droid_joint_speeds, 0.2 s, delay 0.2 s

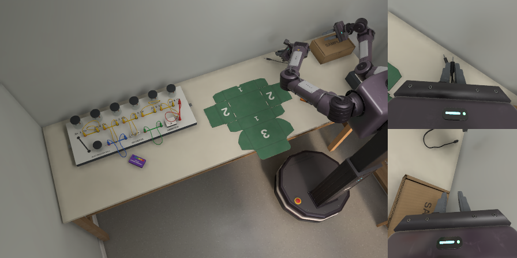R joints 46 -12 56 65 -75 -85 92, 673 -207 1022, 47 56 -68, 65 29 70, 27. L joints 70 17 -89 65 -45 -51 -32, 704 94 964, 67 19 -71, 44 -88 18, 10. Torso joints 837. Base. Camera -375 1102 2612, 42 -17 -89, -38 -93 0

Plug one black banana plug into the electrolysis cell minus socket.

[-0.43, 0.28, -1.02, 0.48, 0.13, 0.59, -1.23, 0.76, 0.00, 0.12, 0.00, 0.11, 0.22, 0.34, -0.15, 1.00, 0.000, 0.000, 0.000, 0.00]
